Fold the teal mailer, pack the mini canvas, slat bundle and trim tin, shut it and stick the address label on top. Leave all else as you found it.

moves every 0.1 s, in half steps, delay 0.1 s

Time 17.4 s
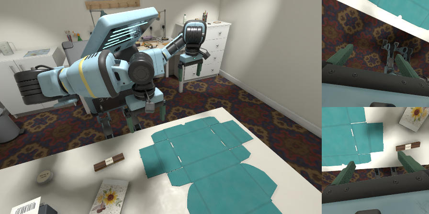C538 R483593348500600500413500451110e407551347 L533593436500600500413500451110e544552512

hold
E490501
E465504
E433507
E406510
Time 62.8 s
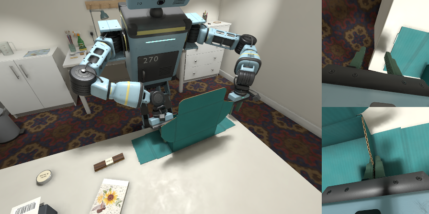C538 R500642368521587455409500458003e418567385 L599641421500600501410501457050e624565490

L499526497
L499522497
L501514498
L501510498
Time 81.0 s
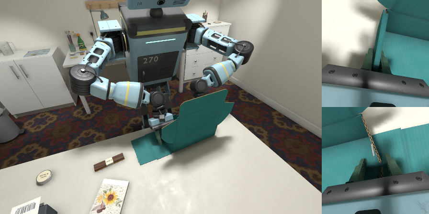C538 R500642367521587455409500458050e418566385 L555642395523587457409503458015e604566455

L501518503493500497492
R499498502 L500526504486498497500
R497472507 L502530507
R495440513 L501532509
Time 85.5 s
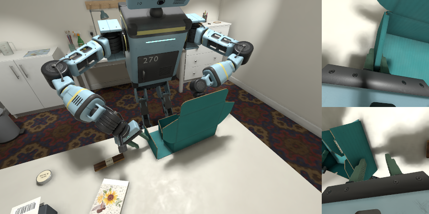C538 R474637363546586521420551468050e389564394 L556642396525585454410502456009e605567456

R542514508485498528500
R526510504490498520500 L495530502
hold
hold
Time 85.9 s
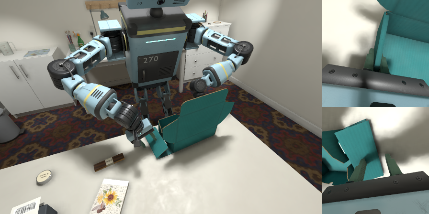C538 R480639364533593515414536463050e398562389 L556642396525585454410502456009e605567456

hold
hold
L495530502494504498500
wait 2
R494468493496500509540
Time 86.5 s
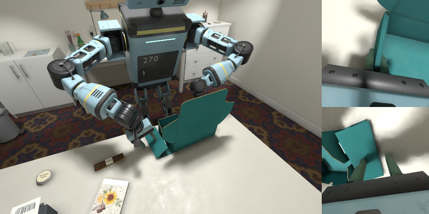C538 R480639364533593515414536463050e399562389 L556642396524585454410502456009e605567456

R487432490491500518500e500448494
R482418491490498520500e500438496
R480426490492498520500
R487454490495500513500
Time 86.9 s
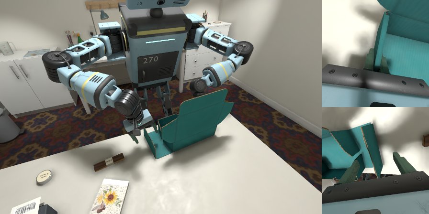C538 R477625363521597509411523461090e398553388 L556642395524585454410502457009e605567456

hold
hold
R501506498
R506522500499500502500
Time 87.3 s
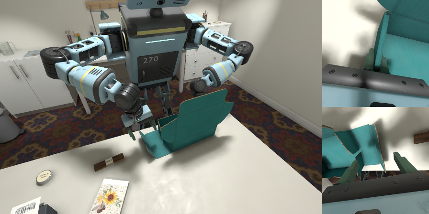C538 R476621363518598507410519460090e399549388 L556642395524585454410502457009e605567456

R510542502499500504500
R512550503499500504500
R510546502499500504500
R506530502
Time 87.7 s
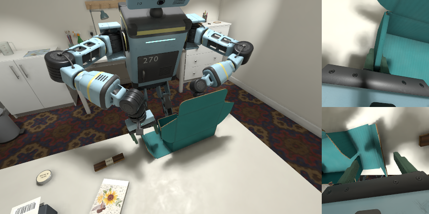C538 R478630363515599506410517460090e402552387 L556642395524585454410502457009e605567456

hold
hold
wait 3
R501502496
R502504494
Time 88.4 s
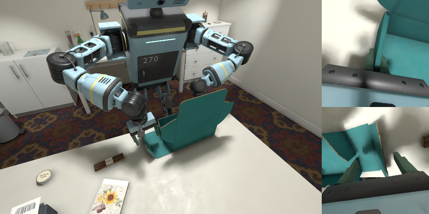C538 R479632364515599506410516460090e403554387 L556642395524585454410502457009e605567456

hold
R501502498
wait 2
R501502498500500500460
R501502498500500500460
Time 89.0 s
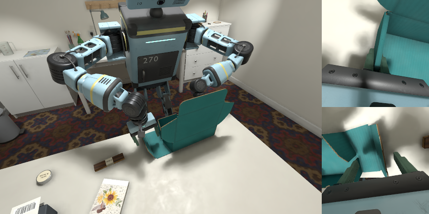C538 R479632363515599506410516460090e403554387 L556642395524585454410502457009e605567456

R501502498500500500460
R501502498502500501460
R501502498502500501460
R501502498500500500460
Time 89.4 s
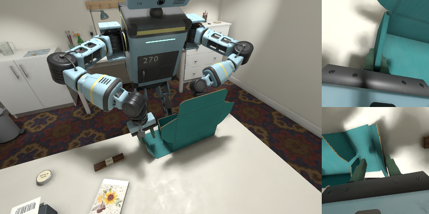C538 R479632363515599506410516460040e403554387 L556642395524585454410502457009e605567456

hold
hold
hold
hold
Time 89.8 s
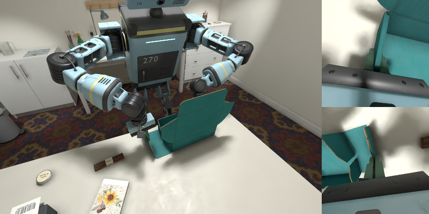C538 R478632363514599506410515460002e403554387 L556642395524585454410502457009e605567456

R510492502500500500500
R515476506499500504500
R522464509498500506500
R526462510498500506500
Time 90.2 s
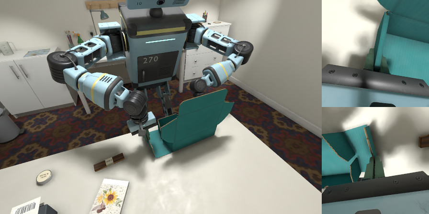C538 R478630363510599504409511459002e404552386 L556642395524585454410502457009e605567456

R532462512497500507500
R538464517496500509500e544468491
R535472514498502506500e534474494
R524490509
